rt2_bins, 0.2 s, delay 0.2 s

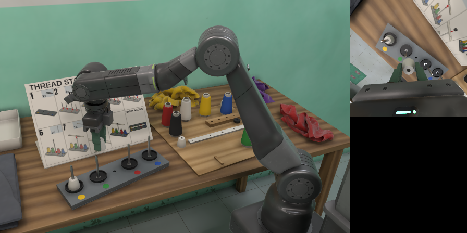R 424 475 157, 0 -1 -100, 82 -58 0, 34. Base. Camera -488 649 777, 78 -37 -50, -41 -91 3

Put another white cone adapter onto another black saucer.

0 128 128 127 128 128 128 188 128 128 128
